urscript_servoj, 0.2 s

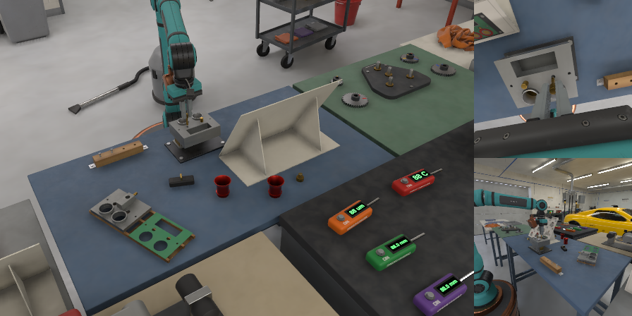R joints -4 -10 106 0 84 160, 549 31 155, -1 -1 -100, 40 -92 0, 10. Base. Camera 1912 -7 1030, -77 12 -62, 16 99 0
servoj([-0.0652, -0.1775, 1.8543, -0.0060, 1.4725, 2.7998])
rq_move(231)
set_base([0.000, 0.000, 0.0000])

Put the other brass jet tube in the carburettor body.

servoj([-0.0700, -0.1643, 1.8535, -0.0148, 1.4854, 2.8053])
rq_move(255)
set_base([0.000, 0.000, -0.0002])
